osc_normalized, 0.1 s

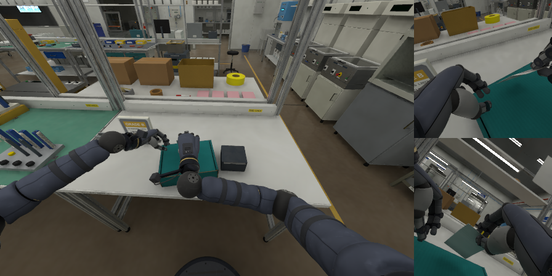R 550 68 194, 79 7 -60, 60 3 80, 0, tips 15 40 124, 23 52 125, 5 50 125, -10 43 56, -22 41 51. L 583 167 133, 9 -50 -86, -98 10 -16, 12, tips 15 -33 125, 24 -60 125, 6 -60 125, -10 -41 66, -21 -39 60. Base. Camera 133 -4 593, 73 -3 -68, -5 -100 0

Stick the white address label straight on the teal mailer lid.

[0.000, 0.001, -0.013, -0.042, 0.002, 0.028, 1.00, 0.000, 0.000, 0.000, 0.000, 0.000, 0.000, 0.000, 0.000, 0.000, 0.000, 0.000, 0.000, 0.000, 0.000, 0.000, 0.000, 0.000, 0.000, 0.000, 0.000, 0.000, 0.75, 0.000, 0.000, 0.000, 0.000, 0.000, 0.000, 0.000, 0.000, 0.000, 0.000, 0.000, 0.000, 0.000, 0.000, 0.000, 0.000, 0.000, 0.000]
